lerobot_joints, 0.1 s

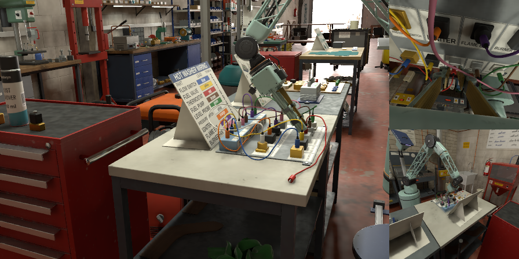R joints 48 38 107 19 69 16, 490 -346 926, -12 59 -80, -97 -23 -2, 26. Torso joints 46. Base. Camera 1791 189 1315, -75 -59 -28, -61 79 -3
{"j1.pos": 47.5, "j2.pos": 38.2, "j3.pos": 107.1, "j4.pos": 19.4, "j5.pos": 69.0, "j6.pos": 16.3, "grip.pos": 15, "t1.pos": 45.5, "forward.pos": 0.0, "left.pos": 0.0, "turn_left.pos": 0.0}

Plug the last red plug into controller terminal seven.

{"j1.pos": 47.8, "j2.pos": 37.3, "j3.pos": 105.9, "j4.pos": 19.0, "j5.pos": 71.0, "j6.pos": 16.8, "grip.pos": 15, "t1.pos": 45.6, "forward.pos": 0.0, "left.pos": -0.1, "turn_left.pos": 0.0}
